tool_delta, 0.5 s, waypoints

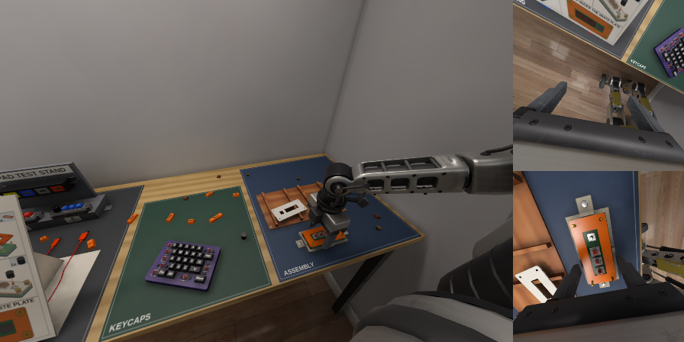R 189 453 309, 0 100 0, 29 0 -96, 66. L -398 223 -13, 0 100 0, 88 0 48, 110. Base. Head -29 36. Camera 1304, 0 58 81, 100 0 0

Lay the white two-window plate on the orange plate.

R476441470500500490508 L499500500 B500500500 E500500
